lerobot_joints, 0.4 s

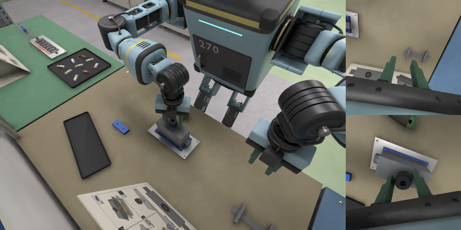R joints 109 10 -92 98 87 -88 -125, 426 23 951, 1 0 -100, -54 84 -1, 42. L joints 131 62 -98 109 102 -96 -134, 450 329 1072, 0 0 -100, 1 100 0, 33. Torso joints 452. Base. Camera 731 288 1504, -47 -41 -78, -65 76 -1
{"right_j1.pos": 108.6, "right_j2.pos": 10.3, "right_j3.pos": -92.2, "right_j4.pos": 97.8, "right_j5.pos": 86.6, "right_j6.pos": -87.7, "right_j7.pos": -125.0, "right_grip.pos": 38, "left_j1.pos": 130.6, "left_j2.pos": 62.1, "left_j3.pos": -98.4, "left_j4.pos": 109.3, "left_j5.pos": 101.6, "left_j6.pos": -95.7, "left_j7.pos": -133.7, "left_grip.pos": 30, "t1.pos": 451.9, "forward.pos": 0.0, "left.pos": 0.0, "turn_left.pos": 0.0}

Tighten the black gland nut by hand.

{"right_j1.pos": 108.2, "right_j2.pos": 9.9, "right_j3.pos": -91.6, "right_j4.pos": 97.4, "right_j5.pos": 86.2, "right_j6.pos": -88.9, "right_j7.pos": -73.5, "right_grip.pos": 0, "left_j1.pos": 130.7, "left_j2.pos": 62.1, "left_j3.pos": -98.4, "left_j4.pos": 109.4, "left_j5.pos": 101.6, "left_j6.pos": -95.8, "left_j7.pos": -133.7, "left_grip.pos": 30, "t1.pos": 451.4, "forward.pos": 0.2, "left.pos": 0.0, "turn_left.pos": 0.0}
